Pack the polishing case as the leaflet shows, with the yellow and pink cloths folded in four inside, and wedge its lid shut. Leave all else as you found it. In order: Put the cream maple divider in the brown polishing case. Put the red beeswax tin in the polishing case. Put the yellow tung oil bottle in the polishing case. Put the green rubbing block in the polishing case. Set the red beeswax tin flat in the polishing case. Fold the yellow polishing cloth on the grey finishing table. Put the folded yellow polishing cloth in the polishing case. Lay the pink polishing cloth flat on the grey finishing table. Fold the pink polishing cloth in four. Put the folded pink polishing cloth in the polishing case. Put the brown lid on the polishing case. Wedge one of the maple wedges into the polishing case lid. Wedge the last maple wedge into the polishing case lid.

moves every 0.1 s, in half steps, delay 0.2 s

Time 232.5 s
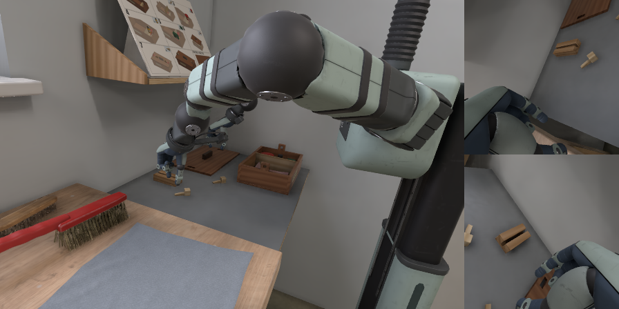C519 R493572486500600500404500528020t513517605i513562606m505536562r492534556e555466494 L470572404500600500563500423020t513483604i513438605m505464562r492466556e514496327

E384500
E410500
E445500
hold
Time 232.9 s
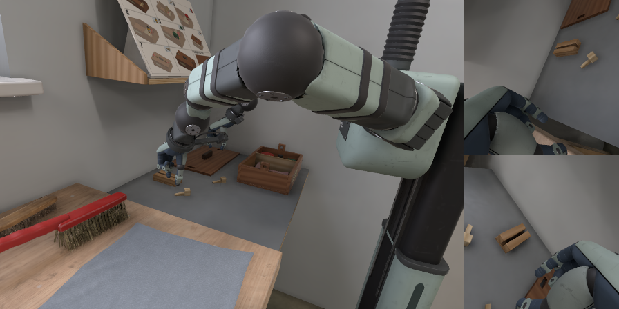C519 R493572486500600500404500528020t513517605i513562606m505536562r492534556e555466494 L470572404500600500563500423020t513483604i513438605m505464562r492466556e514496327

hold
hold
hold
hold
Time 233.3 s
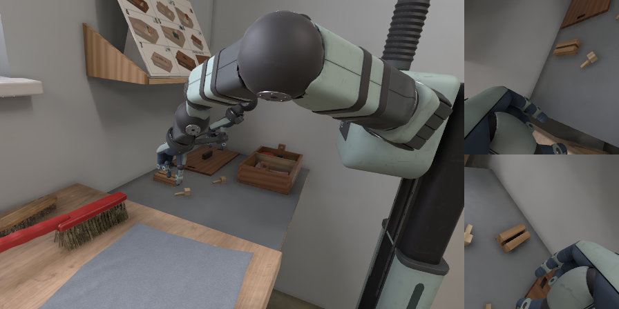C519 R493572486500600500404500528020t513517605i513562606m505536562r492534556e555466494 L470572404500600500563500423020t513483604i513438605m505464562r492466556e514496327

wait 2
Rt500497501i500505501m500500505
Rt500488501i502513501m499504520
Rt500479500i505522500m498524537
Rt500477498i505522498m499544538
Rt500483497i505515497m500549523
Ri503507498m502532506
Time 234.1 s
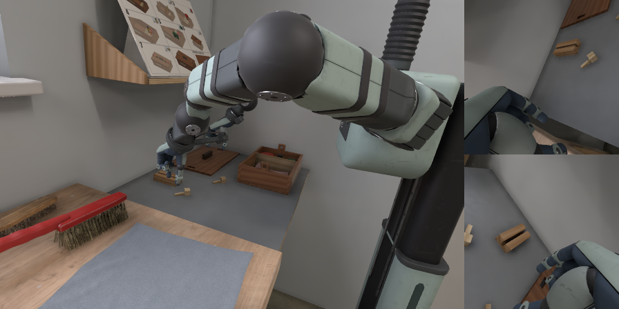C519 R493572486500600500404500528038t512507606i515574607m504540582r492534556e555466494 L470572404500600500563500423020t513483604i513438605m505464562r492466556e514496327

Rm502516499
hold
hold
hold
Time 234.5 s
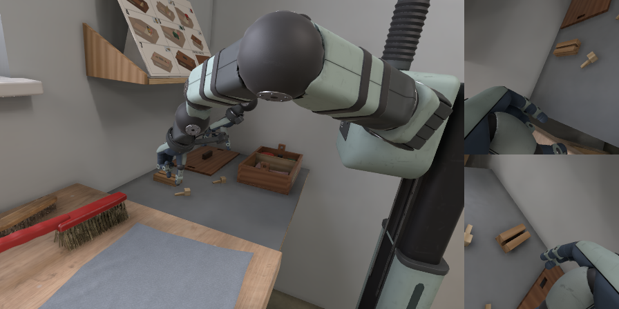C519 R493572486500600500404500528081t512490603i520589604m505587605r492534556e555466494 L470572404500600500563500423020t513483604i513438605m505464562r492466556e514496327

R498494524t500507501i500495501m500496500
R494492551500502500500t500511501i500491501m500493500
R488506583500504500500t500513501i500489501m500490500
R485528605500506500500t500512500i500489500m500489500
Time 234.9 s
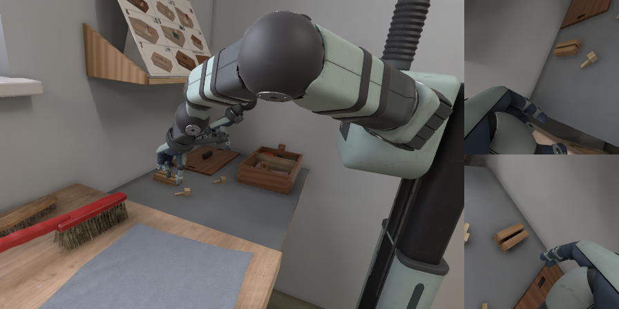C519 R493571489500600500404500528081t512493604i520587605m506587605r492534556e556466495 L470572404500600500563500423020t513483604i513438605m505464562r492466556e514496327

R484540616500506500500t500512500i500489500m500489500
R484542619500506500500t500512500i500489500m500489500
R484540616t500507500i500489500m500489500
R484540613501504502500t500506500i500495500m500495500
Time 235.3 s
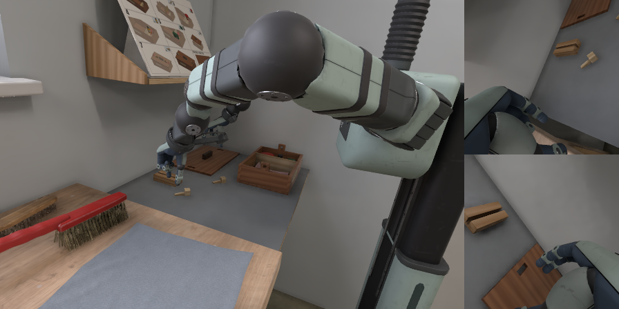C519 R489577511501600499405501532053t512508604i519572605m506574605r492534556e557473505 L470572404500600500563500423020t513483604i513438605m505464562r492466556e514496327

R483540615501506502500i500496500m500495500
R483540615501506502500t500501500i500499500m500499500
R482540610501506502500t500505500i500496500m500497500r500500499
R484542603t500501500i500499500r500499500
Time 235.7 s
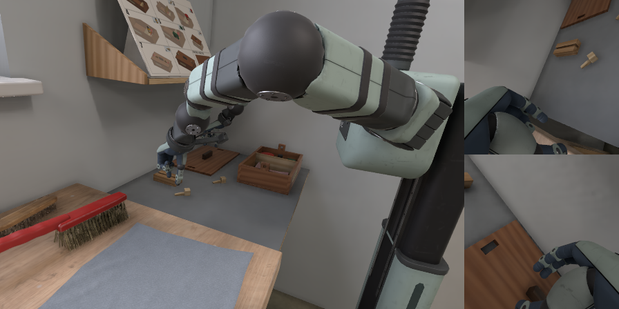C519 R484587539500600499407501536037t513515604i519564605m505565605r492534556e556489515 L470572404500600500563500423020t513483604i513438605m505464562r492466556e514496327

R487536581501504502500t500503500i500498500
R491526557t500499500i500501500m500499500
R495510526
R501500507
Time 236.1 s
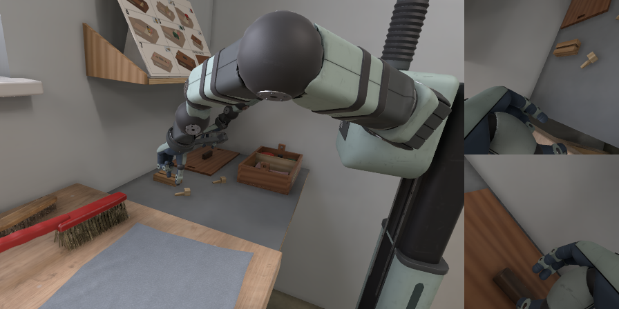C519 R481595557500600500408500539033t513517604i519562605m505564605r492533556e554506518 L470572404500600500563500423020t513483604i513438605m505464562r492466556e514496327

Rr500501500
hold
hold
hold
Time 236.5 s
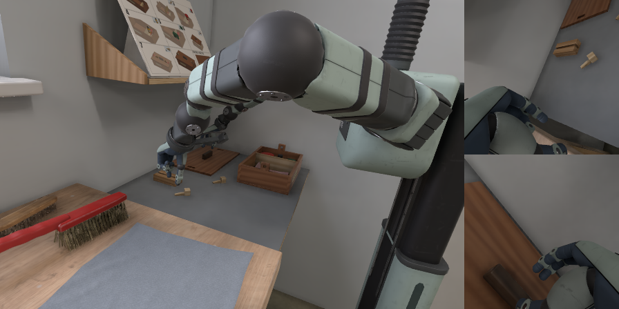C519 R481595559500600500408500539035t512516604i519563605m505563605r492534555e554508518 L470571404500600500563500423020t513483604i513438605m505464562r492466556e514496327

R502498496
hold
hold
R503496498
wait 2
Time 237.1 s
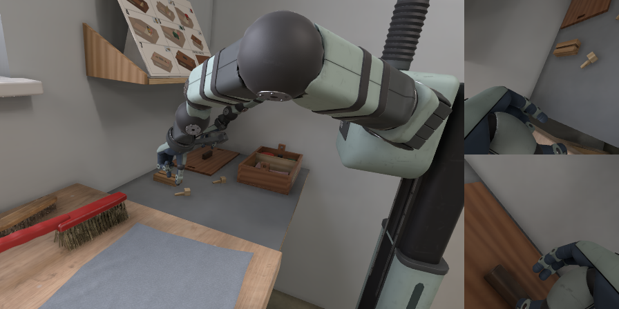C519 R481596558500600500408500539035t512516604i519563605m505563605r492534556e554507518 L470572404500600500563500423020t513483604i513438605m505464562r492466556e514496327

R504514495
R504530489
R503536490
R504536495
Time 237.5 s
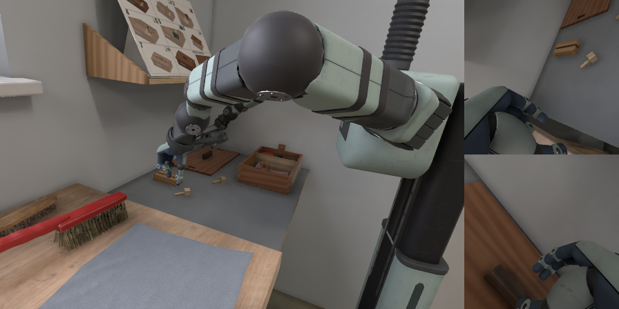C519 R481598558500600500408500539035t512516604i519563605m505563605r492534556e554509518 L470572404500600500563500423020t513483604i513438605m505464562r492466556e514496327

R503534498
R503528498
R503516498
hold
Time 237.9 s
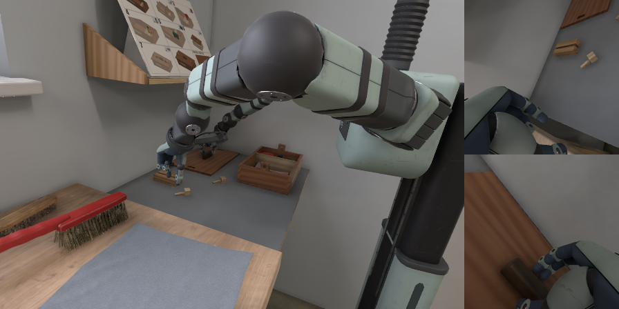C519 R481605557500600500408500539035t512516604i519563605m505563605r492534556e553516517 L470572404500600500563500423020t513483604i513438605m505464562r492466556e514496327

hold
Ri501500500
hold
Rt500503500i500497500m500497500
Rt500504500i500495500m500496500
Rt500504500m500496500
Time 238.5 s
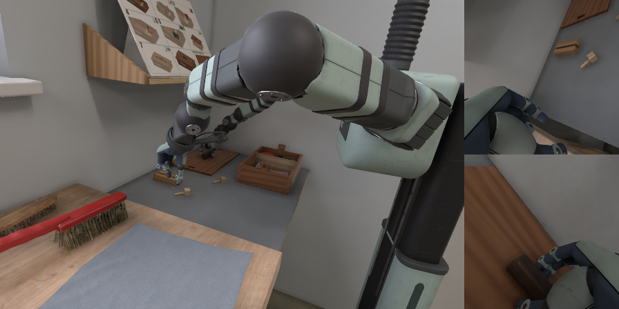C519 R481607557500600500408500539034t512516604i520563605m505563605r492534556e553517517 L470572404500600500563500423020t513483604i513438605m505464562r492466556e514496327

Rt500504500i500495500m500496500
Rt500504500i500495500m500496500
Ri500495500m500496500
Rt500504500i500494500m500496500
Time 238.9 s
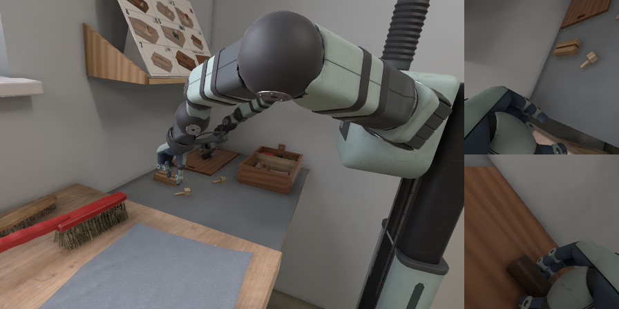C519 R481607557500600500408500539024t513521604i520558605m505558605r492534556e553517517 L470572404500600500563500423020t513483604i513438605m505464562r492466556e514496327

Rt500504500i500494500m500496500
Rt500504500i500494500m500496500
Rt500504500i500499499m500495500
Rt500502500i499496499m500499500
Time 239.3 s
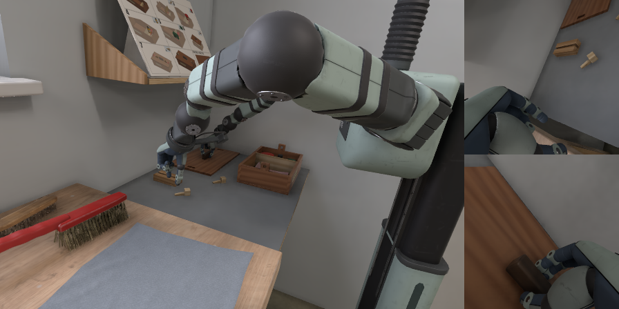C519 R481607557500600500408500539016t513525604i520553606m505554605r492534556e553517517 L470572404500600500563500423020t513483604i513438605m505464562r492466556e514496327

Rt501510497i499493498m500496498r500500498
Rt502516494i498489497m499493496
Rt502519493i498488496m499491496r500500497
R503482498i498487496m499490496
R506450498r500500498
R519420492r500500498
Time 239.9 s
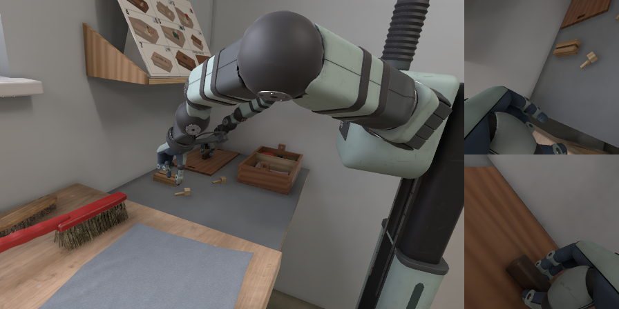C519 R481607557500600500408500539013t513527604i520552606m505552605r492534553e553516517 L470572404500600500563500423020t513483604i513438605m505464562r492466556e514496327

R548408478500498500500t502519493r500500498
R576414464500496500500e556384523
R594424458500494500500r500500498e567396521
R597438455500494500500e568410513
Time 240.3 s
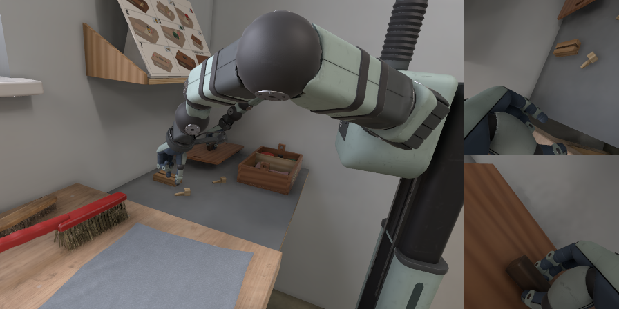C519 R490590553500600500407500537013t513527604i521552606m505552605r492534551e560494521 L470572404500600500563500423020t513483604i513438605m505464562r492466556e514496327

R591448457499494498500e566426507
R585454459499494498500r500501498e564440504
R583458461502494499500e564448501
R588462457502494499500
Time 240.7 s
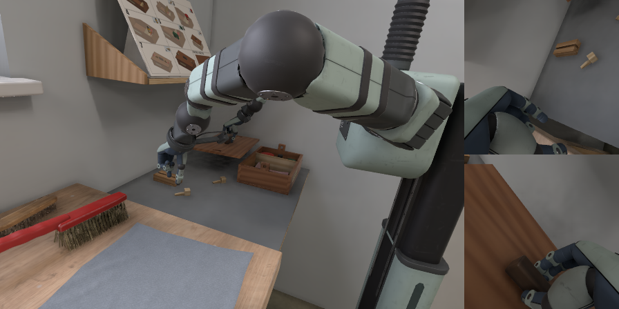C519 R510580544500600499406500533013t513526604i521551606m505552605r492534549e576477523 L470572404500600500563500423020t513483604i513438605m505464562r492466556e514496327

R599468451499494498500
R596476454499494498500r499501499
R577482463500494500500
R548488478e523484490
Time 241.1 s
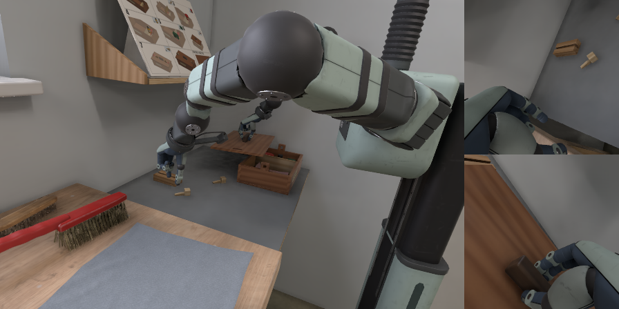C519 R527574535500600500404501529013t513526604i521551606m505552605r492535548e588469523 L470572404500600500563500423020t513483604i513438605m505464562r492466556e514496327

R520494490e501490492
Re492498496
hold
hold
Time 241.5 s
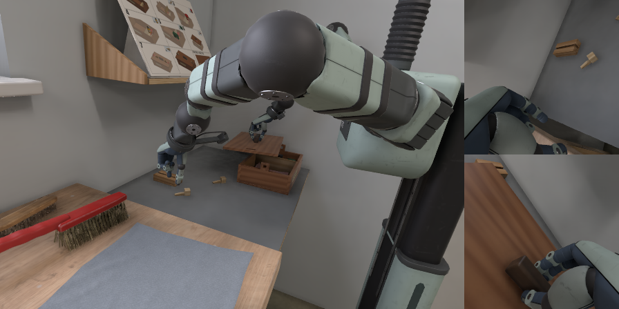C519 R535573531500600500404500527013t512526604i521551606m505552605r491536547e595465521 L470572404500600500563500423020t513483604i513438605m505464562r492466556e514496327

B498503496
B491512483
B483523467
B479529458
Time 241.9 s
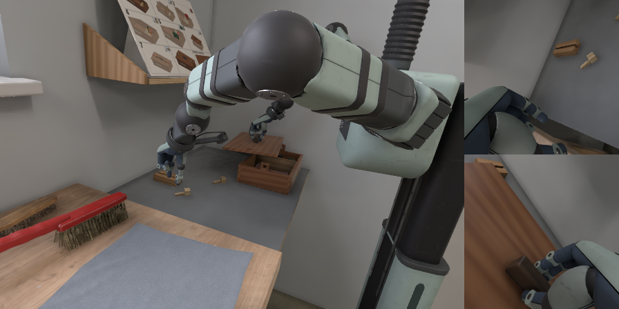C519 R536574531501600500404501528013t512526604i521551606m505552605r491536547e595465521 L470572405500600500563500422020t513483604i513438605m505464562r492466556e514496327

R508488488 B481526463
B489515478
hold
hold
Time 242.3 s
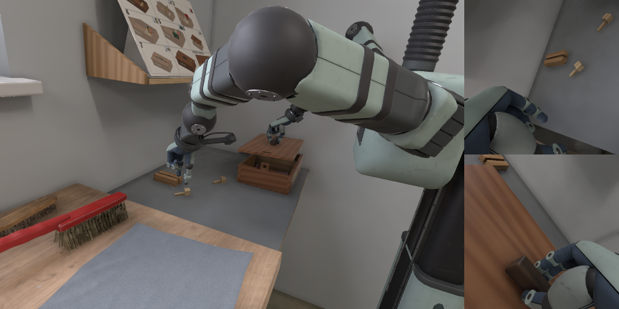C519 R556572523500600501408500539013t513526604i521551606m505552605r491536547e613464508 L476571405499600501554501416020t513483604i513438605m505464562r492466556e509496325

hold
hold
hold
hold
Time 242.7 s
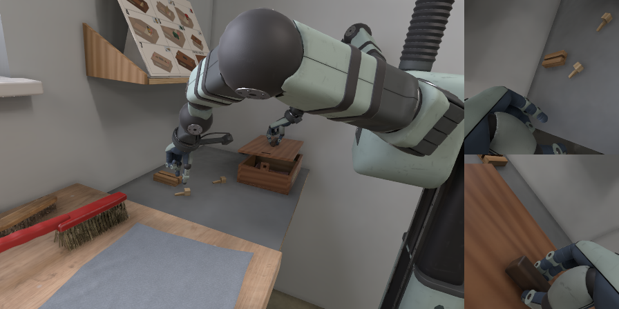C519 R554574527501600499408501539013t512526604i521551606m505552605r491536547e613465508 L474572409500600499553499415020t513483604i513438605m505464562r492466556e509496326

hold
hold
hold
hold
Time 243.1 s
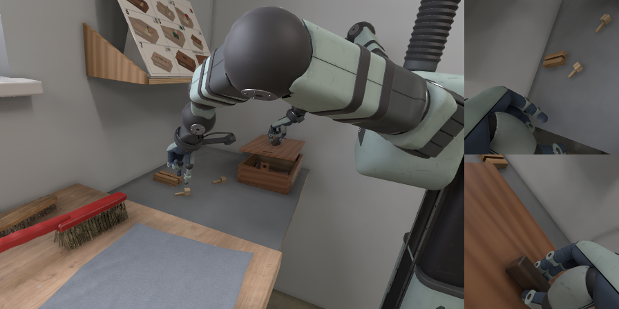C519 R555573525500600500408500539013t512526604i521551606m505552605r491536547e613465508 L475572407500600500554500416020t513483604i513438605m505464562r492466556e509496325

R508502497
R513508496501500501500
R510506496
hold
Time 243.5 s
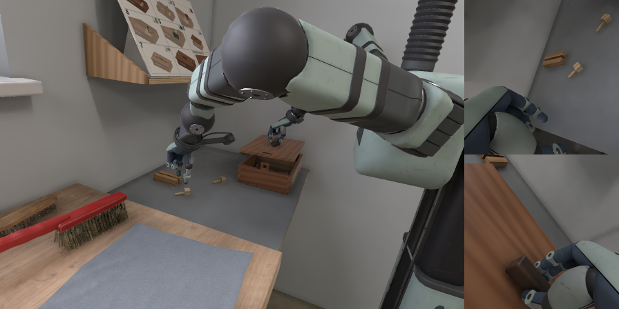C519 R556574525500600500408500539013t512526604i521551606m505552605r491536547e613465509 L475572407500600500553500416020t513483604i513438605m505464562r492466556e509496325

hold
hold
R503496497501500501500
R503498497
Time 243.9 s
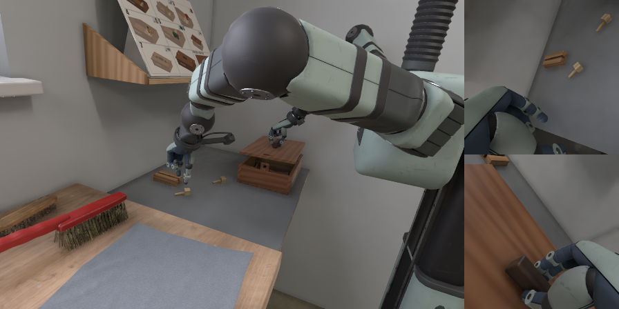C519 R556575525500600500408500539013t512526604i521551606m505552605r491536547e614466510 L475572407500600500554500416020t513483604i513438605m505464562r492466556e509496325

R500500497503502500500
R500502497504502501500
R500502497
R501500496503500500500
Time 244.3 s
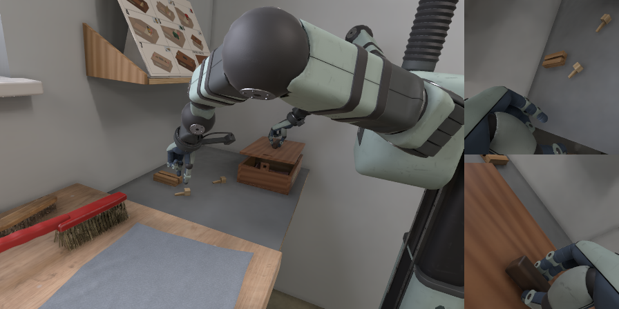C519 R556576525499600502408499540013t512526604i521551606m505552605r491536547e613467510 L475572407500600500554500416020t513483604i513438605m505464562r492466556e509496325

R501500499504500501500
R501500496504500501500
hold
hold
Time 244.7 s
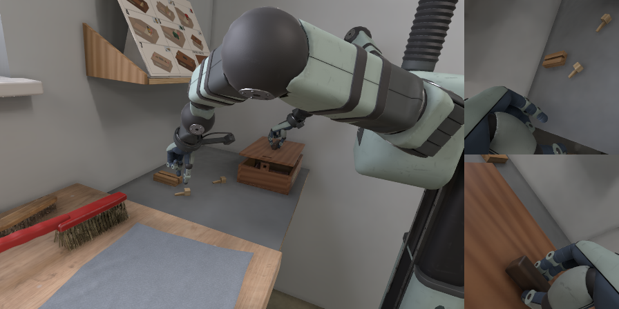C519 R556577525499600504408497540013t512526604i521551606m505552605r491536547e613468511 L475572407500600500554500416020t513483604i513438605m505464562r492466556e509496325

hold
R501496499
R501500499501502499500
R501502496
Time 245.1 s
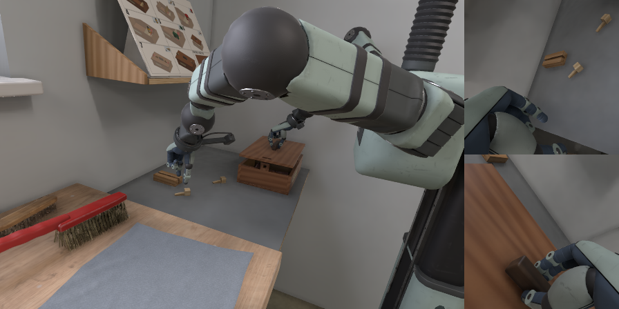C519 R556577525499600505408497540013t512526604i521551606m505552605r491536547e613468511 L475572407500600500554500416020t513483604i513438605m505464562r492466556e509496325

R501504496501500499500
R501506499501500499500
R501506499
R503506497
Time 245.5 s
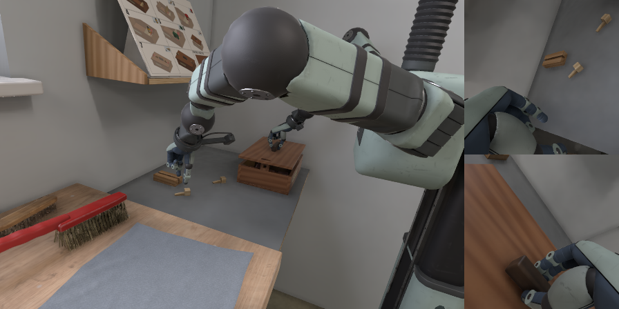C519 R556579525500600505409498540013t512526604i521551606m505552605r491536547e611469512 L475572407500600500554500416020t513483604i513438605m505464562r492466556e509496325

R503508497
R501508499
R501506499
R501506499
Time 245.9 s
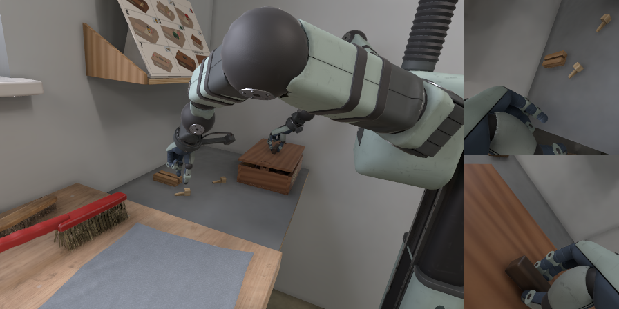C519 R556582525500600505409498540013t512526604i521551606m505552605r491536547e610471513 L475572407500600500554500416020t513483604i513438605m505464562r492466556e509496325

R503508497
R503508497
R501506496
R500506497
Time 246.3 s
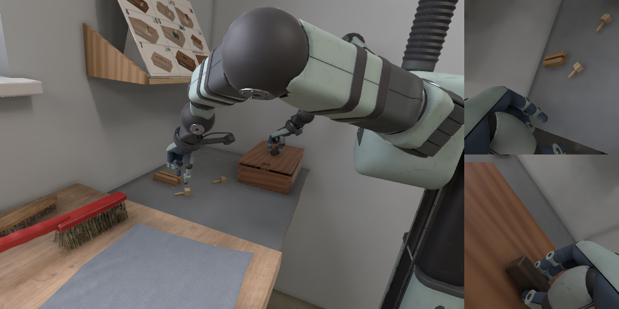C519 R556584525500600505409498540013t512526604i521551606m505552605r491536547e610473514 L475572407500600500554500416020t513483604i513438605m505464562r492466556e509496325

R503508497
R503508497
R501506499
R501504499
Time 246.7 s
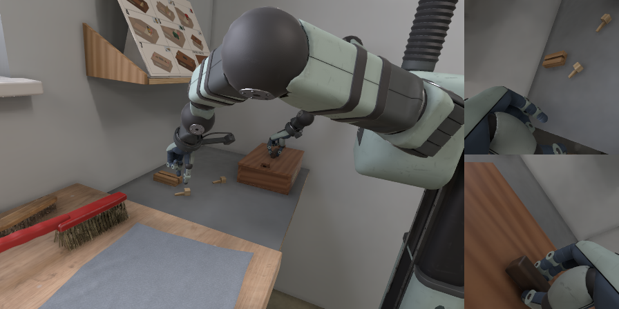C519 R556587525500600505409498540013t512526604i521551606m505552605r491536547e609475515 L475572407500600500554500416020t513483604i513438605m505464562r492466556e509496325

hold
R503496497
hold
hold
